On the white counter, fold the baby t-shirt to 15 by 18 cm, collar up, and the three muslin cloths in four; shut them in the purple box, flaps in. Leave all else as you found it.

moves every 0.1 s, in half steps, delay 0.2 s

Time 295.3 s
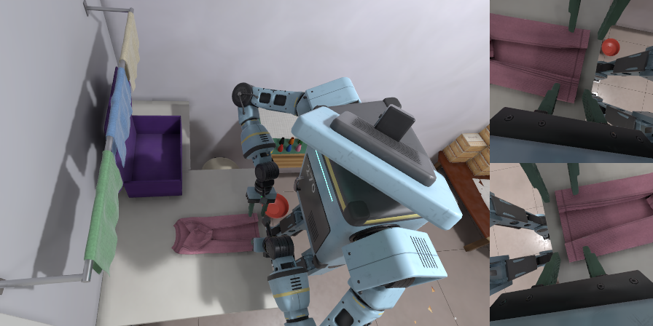C556 R546784369495591459401489489044e527707461 L549784342486591539599510512047e577737246

R494516498 L497516501
R498514499500500500500 L499514502
R500512500 L500512500
R500510500 L498510499
R500510500 L498508499
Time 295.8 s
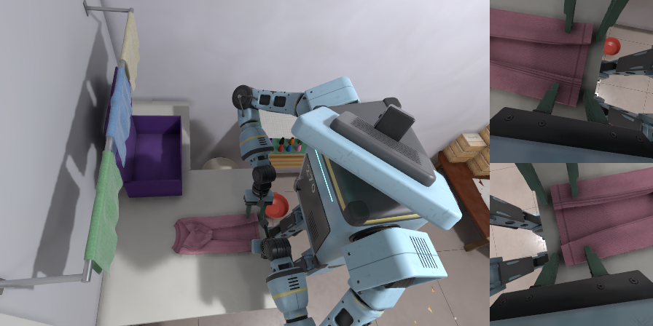C556 R545788369495591458401490489048e528709460 L549788342486591539599510511047e578737246

R500508500 L500510500
hold
hold
R497508501500500500497 L498508499
R496506500500500500494 L496508498499498502496
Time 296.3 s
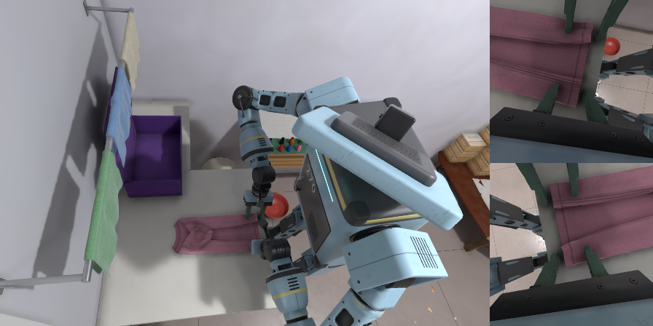C556 R545789369496591458401490488048e528709460 L549789342487591540599510511047e578737246

R491506501501500503500 L496506500
R489504500500500504497 L490506498499500502496
R487504499 L489506500499500502500
R487506499501502503496 L487506499498498504496
R487506501 L486506498
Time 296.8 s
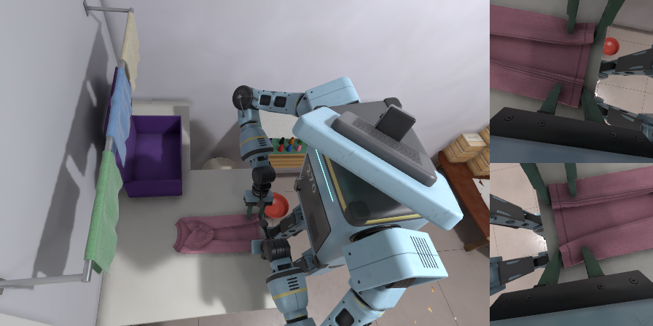C556 R545789369497591458401491488040e528709460 L549789342488591540599509511040e578737246

R487504499501500503496 L488506497501500503497
R487504499 L486506498
R491504501499500502497 L488506497498498504496
R491504501 L488506497498498504500
R493504501500502500497 L492504499499500502497
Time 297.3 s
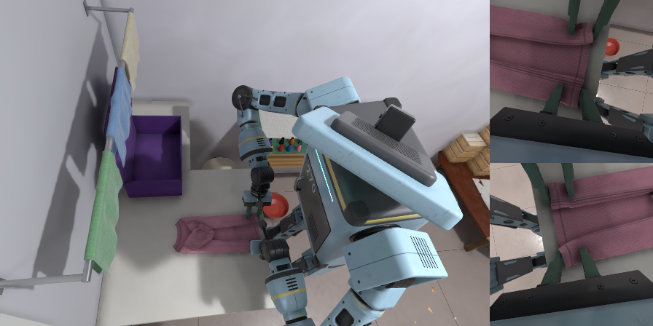C556 R543789368496591458401490488030e527708460 L547789342487591540599510511030e578737246

R491504501
R494504499502500501497 L492504499499500502497
R496504500
R497504501500500500497 L494504499500498500496
R495504502
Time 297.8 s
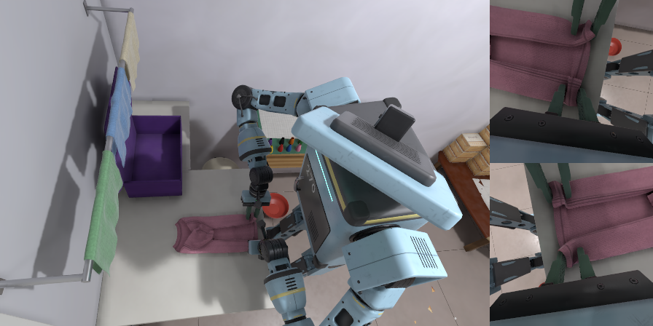C556 R542789368495591459401489488024e527708459 L546789342486591540599511511024e577737246

R495504502500502500497 L496504498498500499497
L496504498
R497504501501500498497 L496506498500500500497
R496504500 L494504498
R496506500503500499492 L494504498498500499494
